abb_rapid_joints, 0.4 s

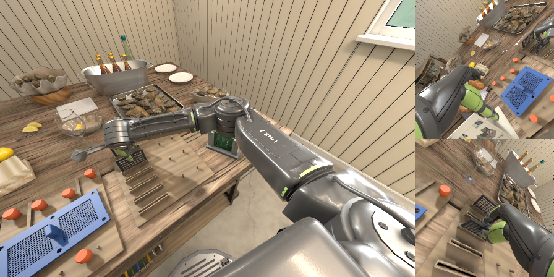R joints 86 5 -94 82 50 -72 72, 542 92 87, 2 -2 -100, 98 22 1, 0, tips 15 40 124, 24 53 126, 7 54 125, -9 40 58, -21 40 53. L joints 112 93 -71 118 -87 93 -154, 354 414 323, 1 -1 -100, -100 0 -1, 96, tips 15 12 123, 21 -106 124, 4 -106 125, -13 -107 122, -28 -104 102. Torso joints 334. Base. Camera 95 -31 545, 64 -30 -71, -42 -91 0
T_ROB_R: MoveAbsJ [85.9,4.8,-93.9,82.0,50.4,-71.7,71.9], vmax, fine, tool0;
T_ROB_R: g_MoveTo 0.0;
T_ROB_R: Set_thumb [15.0,40.0,124.3];
T_ROB_R: Set_index [23.7,53.4,125.8];
T_ROB_R: Set_middle [6.6,53.8,125.0];
T_ROB_R: Set_ring [-9.4,40.1,58.4];
T_ROB_R: Set_little [-21.1,39.6,52.8];
T_ROB_L: MoveAbsJ [112.2,92.5,-70.6,118.3,-87.2,93.3,-154.0], vmax, fine, tool0;
T_ROB_L: g_MoveTo 96.0;
T_ROB_L: Set_thumb [15.0,12.0,123.1];
T_ROB_L: Set_index [21.1,-105.6,124.2];
T_ROB_L: Set_middle [4.0,-106.2,125.3];
T_ROB_L: Set_ring [-12.6,-106.9,121.5];
T_ROB_L: Set_little [-28.2,-104.4,102.2];
Set_torso [334.2];
Set_base [0.0,0.0,0.0];

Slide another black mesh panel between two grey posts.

T_ROB_R: MoveAbsJ [88.5,5.0,-91.4,82.6,53.1,-74.3,70.2], vmax, fine, tool0;
T_ROB_R: Set_thumb [17.1,60.2,115.8];
T_ROB_R: Set_index [20.9,41.8,120.9];
T_ROB_R: Set_middle [5.3,45.4,120.2];
T_ROB_R: Set_ring [-10.4,41.1,56.4];
T_ROB_R: Set_little [-21.1,40.6,51.8];
Set_base [0.1,0.0,0.0];
